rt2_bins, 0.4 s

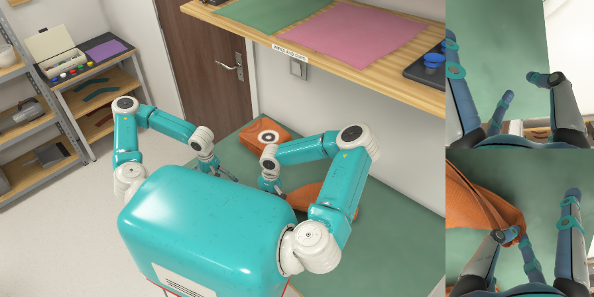R 354 -16 852, -2 11 -99, -12 99 11, 0, tips 0 -9 126, 81 0 120, 0 4 127, -81 0 120. L 332 199 897, 7 1 -100, -99 -12 -7, 30, tips 0 22 123, 96 0 109, 0 -22 124, -96 0 108. Base. Camera -388 -381 1895, 60 42 -68, 46 -88 -14

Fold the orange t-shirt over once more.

0 129 133 113 124 126 136 255 128 128 128 128 128 128 128 128 128 128 128 128 128 128 128 128 128 128 194 128 128 128 128 128 128 128 128 128 128 128 128 128 128 128
